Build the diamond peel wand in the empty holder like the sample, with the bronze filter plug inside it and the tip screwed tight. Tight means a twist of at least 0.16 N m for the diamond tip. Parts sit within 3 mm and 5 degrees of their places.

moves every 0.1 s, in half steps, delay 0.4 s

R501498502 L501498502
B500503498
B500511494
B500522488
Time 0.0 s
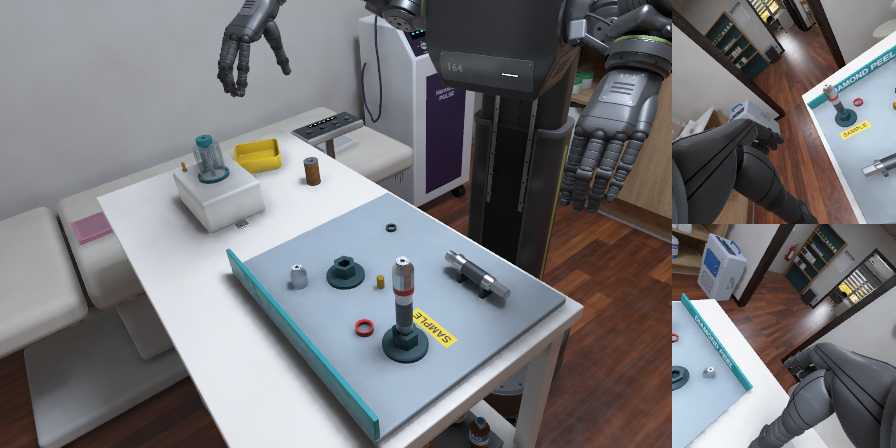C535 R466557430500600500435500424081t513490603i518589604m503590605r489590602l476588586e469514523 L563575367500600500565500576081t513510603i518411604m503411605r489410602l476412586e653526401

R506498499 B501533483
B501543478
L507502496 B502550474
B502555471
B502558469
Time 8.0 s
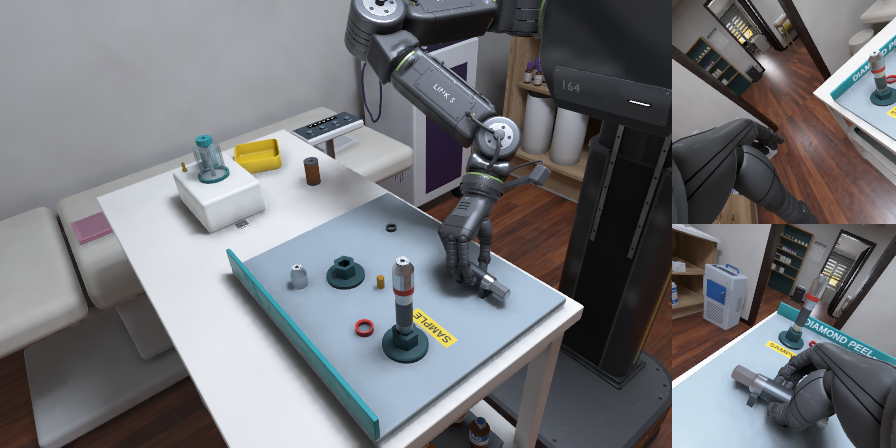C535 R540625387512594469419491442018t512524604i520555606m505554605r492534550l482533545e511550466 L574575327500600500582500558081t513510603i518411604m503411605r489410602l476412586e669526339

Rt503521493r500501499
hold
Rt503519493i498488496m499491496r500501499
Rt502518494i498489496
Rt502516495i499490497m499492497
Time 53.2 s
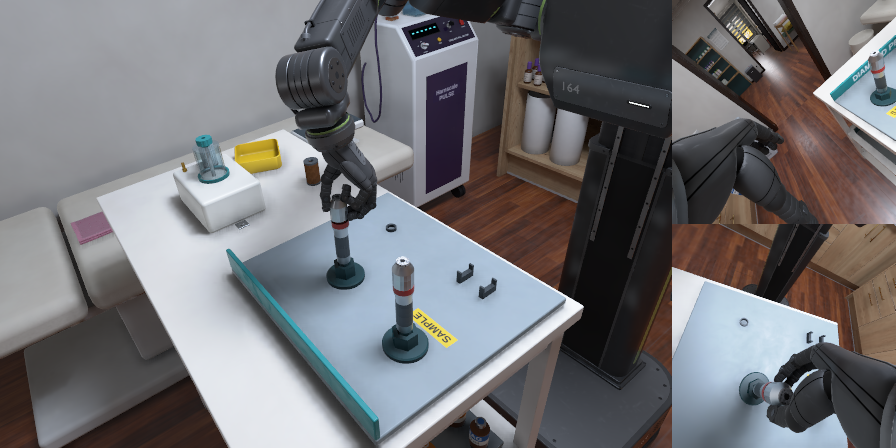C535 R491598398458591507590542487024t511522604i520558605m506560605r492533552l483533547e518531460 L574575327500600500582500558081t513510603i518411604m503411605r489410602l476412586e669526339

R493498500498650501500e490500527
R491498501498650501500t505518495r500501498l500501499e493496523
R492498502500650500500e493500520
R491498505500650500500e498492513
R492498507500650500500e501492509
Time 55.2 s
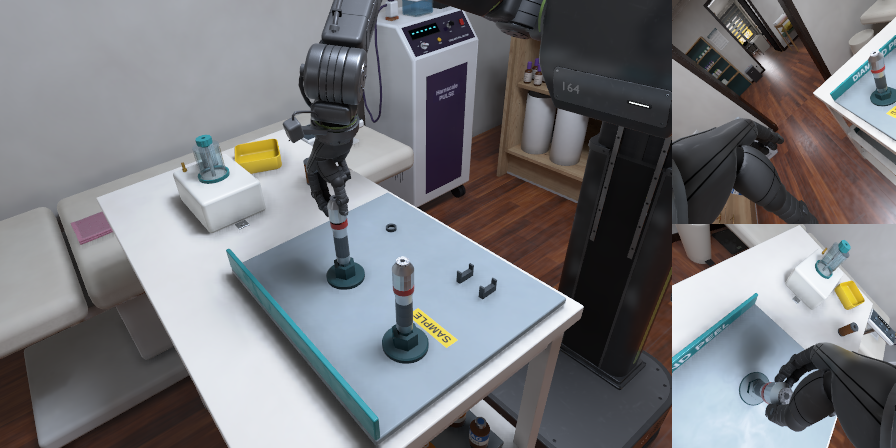C535 R490598398515591461466542584024t513522604i520558605m506560605r492535547l482535543e521524461 L574575327500600500582500558081t513510603i518411604m503411605r489410602l476412586e669526339

hold
hold
hold
R501498502498494501500t502509498i499495499m500495499
R499498503498482501500t500500501i500499500m500499500
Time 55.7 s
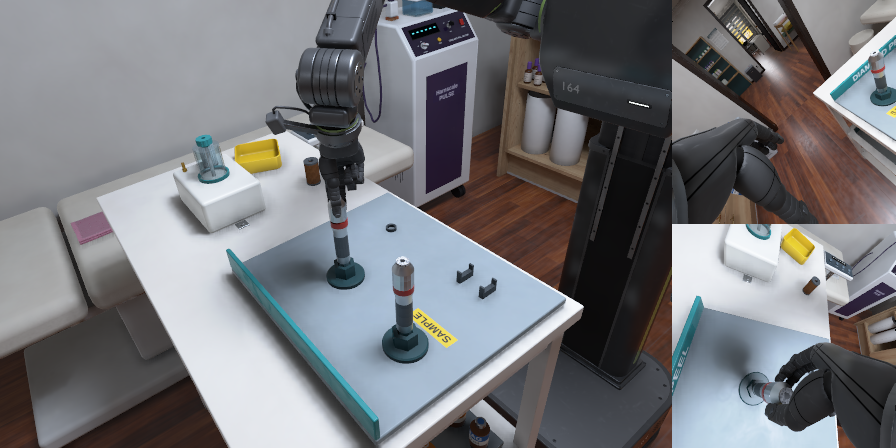C535 R490598398501591458498542591024t514522604i520558605m505560605r492536547l482535543e521525460 L574575327500600500582500558081t513510603i518411604m503411605r489410602l476412586e669526339

R497498502498442501500t500499500i500501500m500501500e496500505
R494498501499402498500t500499500i500502500m500502500
R493498500499372498500t500499499i500502500m500503500
R495498499500358500500m500503500e486506527
R495498499500354500500t500499500i500501500m500501500
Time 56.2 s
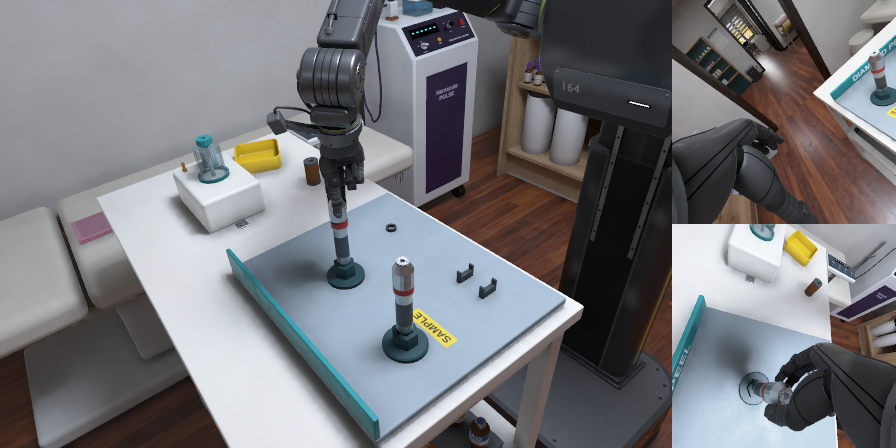C535 R490598398505591458488542590027t514520605i520560605m505560605r492536547l482535543e521524460 L574575327500600500582500558081t513510603i518411604m503411605r489410602l476412586e669526339

R495498496500350500500t500499500i500500499m500499500e485512525
R497500495500350500500t500498500i500499500r500500501l500500501
R499500494498350501500i500499500r500500503l500500502
R501500495498350501500t499498500i500500501r500499503l500499502e481528523
R501498495498352501500t499499500r500498505l501498505
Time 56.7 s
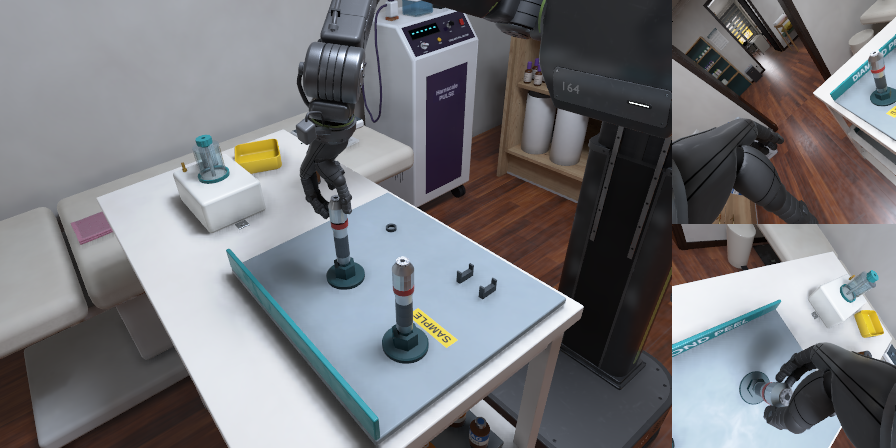C535 R490598398538590481420543542030t514519604i520562605m505562605r492536547l482535543e518526466 L574575327500600500582500558081t513510603i518411604m503411605r489410602l476412586e669526339

R504498495498352501500r500499504l500499503
R507498496498350501500l500500503e485538506
R508498498498350501500i500500499r500500502e487538498
R509498499500350500500r500500502l501500502e491540493
R510500501500350500500e493540488
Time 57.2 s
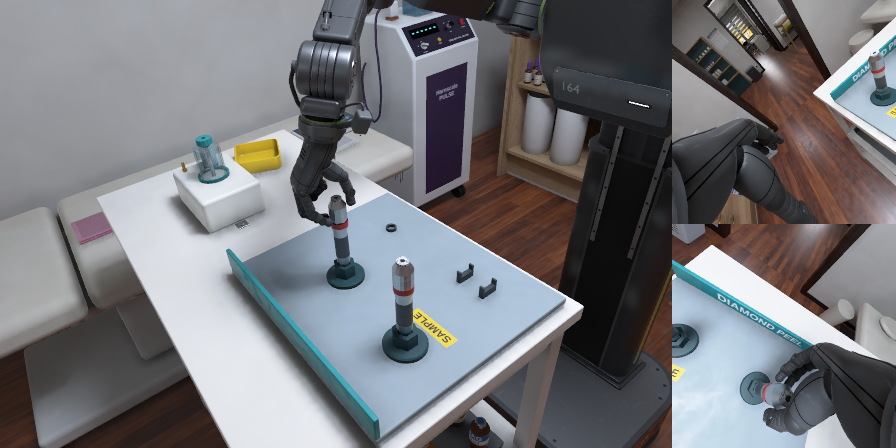C535 R490598397536590523424543452032t513517604i520561606m505562605r492534553l482533547e514531470 L574575327500600500582500558081t513510603i518411604m503411605r489410602l476412586e669526339

R509500504500350500500e496538486
R509500504500350500500e504520479
R510500506500350500500e511502471
R509498507499350498500e515488463
R508498509499350498500e516484465
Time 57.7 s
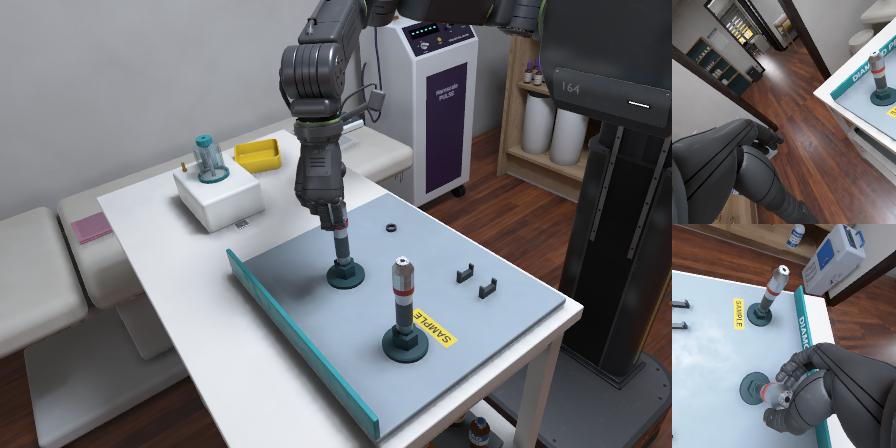C535 R491598397498590543504543410032t513517604i520561605m505561605r492534555l482533550e512538470 L574575327500600500582500558081t513510603i518411604m503411605r489410602l476412586e669526339

R506496510499350498500e517482467
R504498511500350500500e519478470
R502498511500350500500e525468467
R500498512500350500500e531456466
R500498512500350500500e532454467
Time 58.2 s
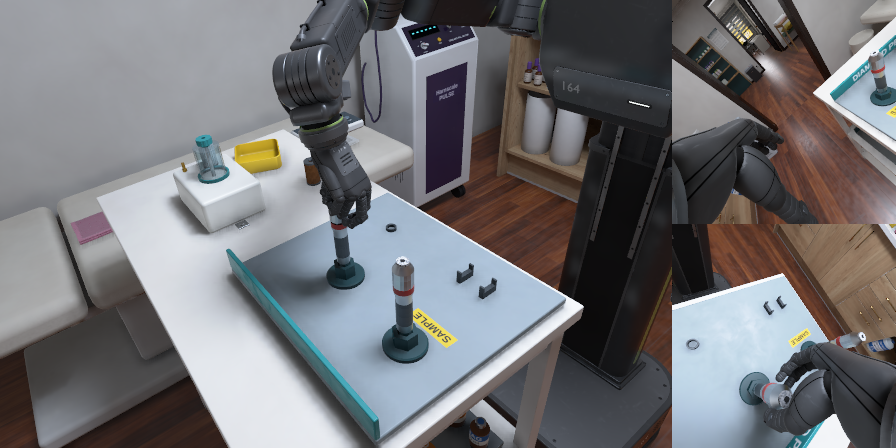C535 R491598398462590520580543458032t513517604i520561605m505561605r492534555l482533550e514537464 L574575327500600500582500558081t513510603i518411604m503411605r489410602l476412586e669526339

R497498511500358500500e529460474
R496498509502396499500e519478484
Re510492489
hold
R502498503500492500500
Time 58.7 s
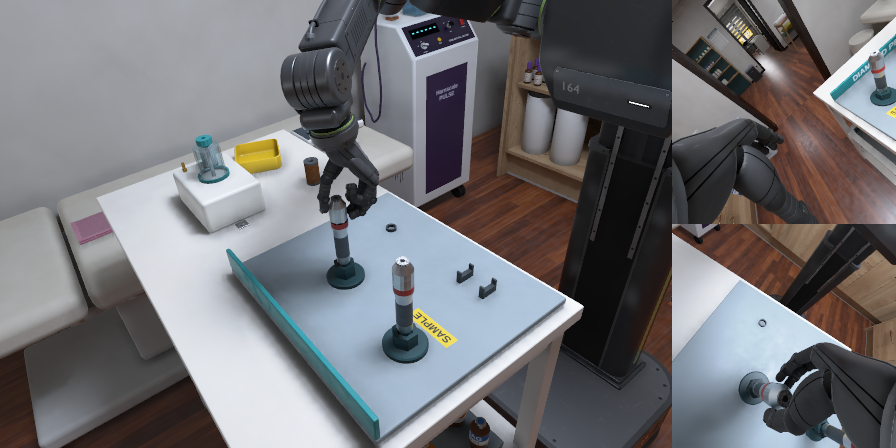C535 R491598398463590477577543548032t513517604i520561605m505561605r492534555l482533550e520528459 L574575327500600500582500558081t513510603i518411604m503411605r489410602l476412586e669526339

R502498503
hold
hold
R499500503500504500500t500505500i500496500m500495500
R499500503500508500500
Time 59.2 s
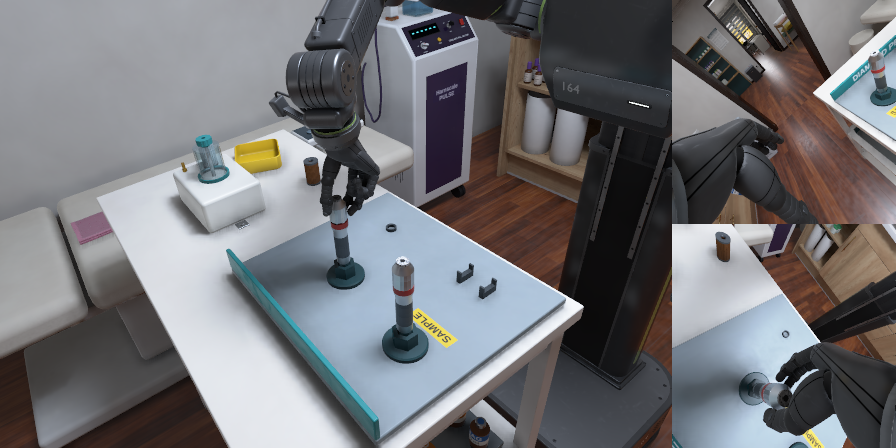C535 R491598398471591470562542566032t513517604i520561605m505561605r492534555l482533550e521527458 L574575327500600500582500558081t513510603i518411604m503411605r489410602l476412586e669526339

R501500502500512500500i500496500m500495500
R501500502500520500500i499500500m500499499
R504500500498554501500t501510497i499497499m500496498r500500499l500500499e492514502
R505500497498596501500t502518495i499494498m500493497r500500497l500500498e483530510
R504500495498626501500t502519494i499492498m500491497
R501500495499642498500m500490497l500500498
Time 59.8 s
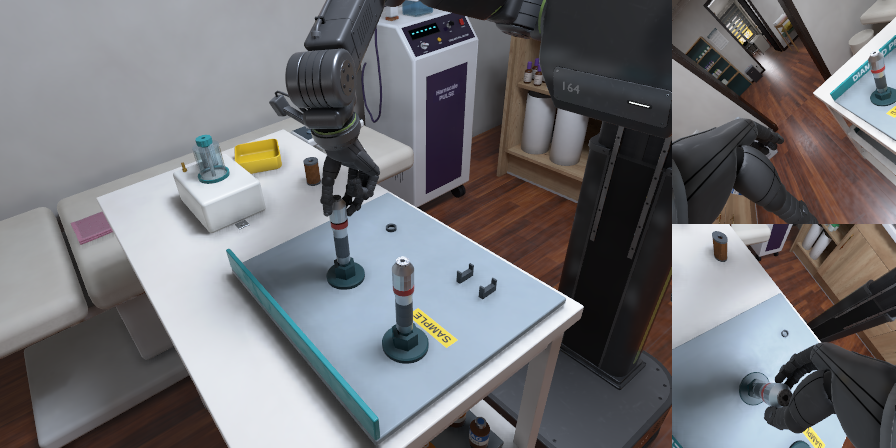C535 R491598398469591471565542563027t513519605i520558605m505558606r492534555l482533550e521527458 L574575327500600500582500558081t513510603i518411604m503411605r489410602l476412586e669526339

R499500494499646498500t502516496r500500498l501500498
R499500494498648501500t503518495m499489497r500500498e485514518
R496500493498650501500r500500498l500500498
R495500496498650501500t504518495r500500498l500500498e484508528
R494500497498650501500t505518495r499500498e486506527
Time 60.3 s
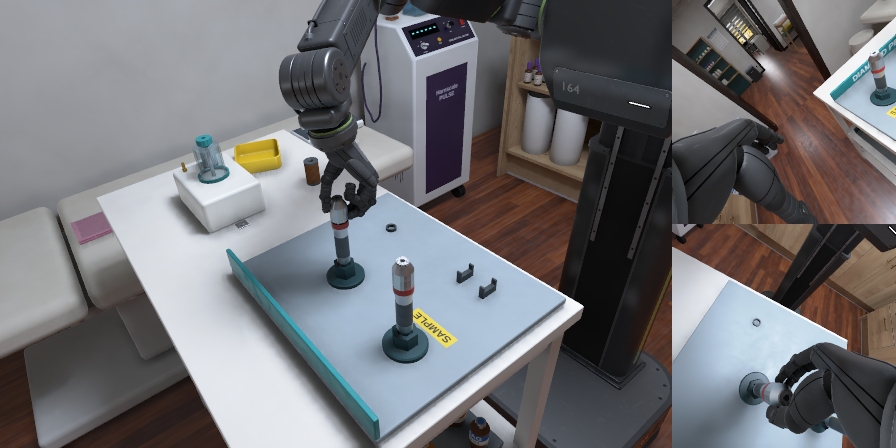C535 R491598398458591498590542505024t511521604i520557605m506559605r492534552l482533547e518531460 L574575327500600500582500558081t513510603i518411604m503411605r489410602l476412586e669526339

R492500498498650501500e487504529
R492500498500650500500r500501498l500501499e491502524
R491498501500650500500e493498520
R490498503500650500500e495498519
R491498505500650500500t502512497i500496500m500493498r500501499l500501499e497492515
